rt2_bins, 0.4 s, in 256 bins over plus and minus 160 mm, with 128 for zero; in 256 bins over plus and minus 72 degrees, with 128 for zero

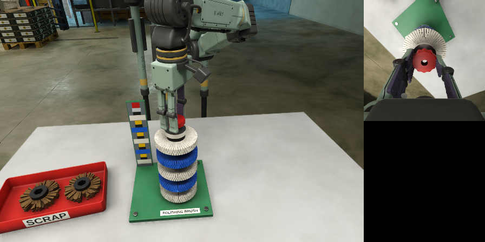R 657 -426 271, 0 0 -100, -40 91 0, 41. Base. Camera 1049 -675 563, -69 47 -54, 58 82 -3

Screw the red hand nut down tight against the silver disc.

0 128 128 128 128 128 43 187 128 128 128
